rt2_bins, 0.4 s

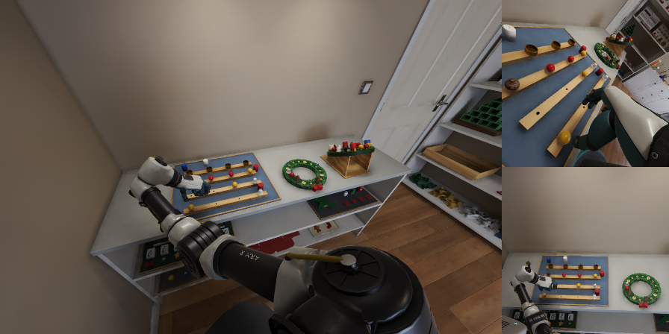R 586 -214 923, 0 0 -100, -17 -98 0, 65, tips 15 7 124, 24 86 126, 6 87 126, -10 41 66, -22 39 60. Base. Camera 72 -59 1473, 58 -53 -62, -66 -75 2

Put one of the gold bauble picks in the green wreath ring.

0 132 149 115 128 128 128 83 128 128 128 128 128 128 128 128 128 128 128 128 128 128 128 128 128 128
